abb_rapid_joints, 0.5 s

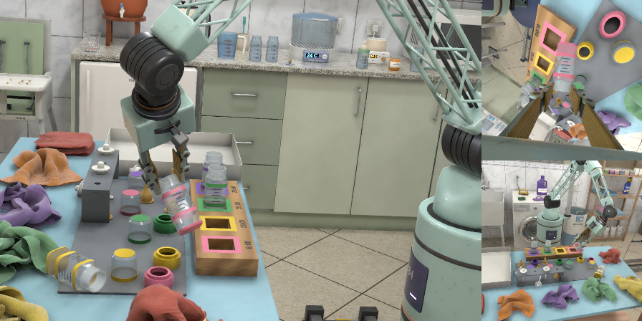R joints -19 37 99 -33 66 -78, 743 65 182, -10 -56 -82, 88 33 -33, 44. Torso joints 29. Base. Camera 732 1453 683, -10 -95 -31, -99 8 8
MoveAbsJ [-18.8,37.3,98.6,-32.9,66.5,-77.5], vmax, fine, tool0;
g_MoveTo 43.7;
Set_torso [29.4];
Set_base [0.0,0.0,0.0];

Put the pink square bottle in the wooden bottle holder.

MoveAbsJ [-27.1,38.2,105.2,-44.2,74.5,-49.8], vmax, fine, tool0;
g_MoveTo 39.2;
Set_base [0.1,0.2,0.0];
